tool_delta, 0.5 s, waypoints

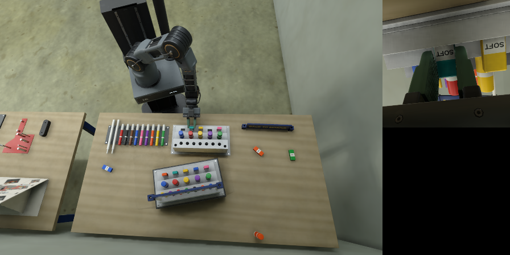R -61 1020 425, -4 50 -86, 100 0 -5, 23. Base. Camera 1934, -6 92 38, 100 6 0

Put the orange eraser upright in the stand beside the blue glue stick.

R500500500500500500511 B500500500
